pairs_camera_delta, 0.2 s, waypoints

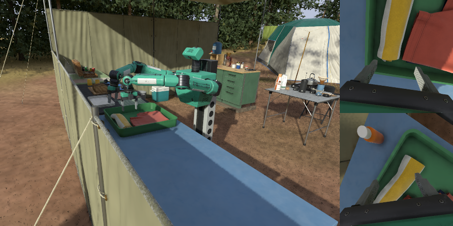R -464 -100 1674, -17 95 26, 29 -20 94, 85. L -292 -34 1500, -3 94 34, 86 -15 48, 88. Base. Camera 670, 3 -94 -34

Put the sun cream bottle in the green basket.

R: position x=-12 y=-1 z=+0 rotation rx=+0.6 ry=-9.0 rz=+0.0 grip=-4 | L: position x=+16 y=-6 z=-7 rotation rx=-0.3 ry=-0.4 rz=-0.2 | base forward=+0 left=+0 turn_left=+0.0
